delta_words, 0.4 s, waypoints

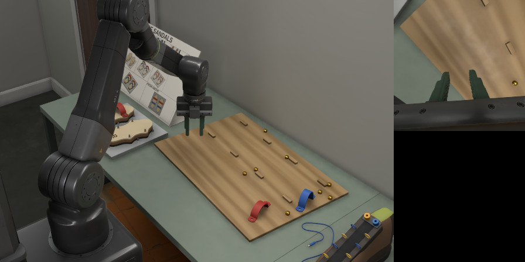R -15 950 1425, -1 100 0, 100 1 1, 34. Base. Camera 1071, 0 55 83, 100 1 0

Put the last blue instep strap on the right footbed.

R right 126 down 2 near 85 cw 17 B500500500
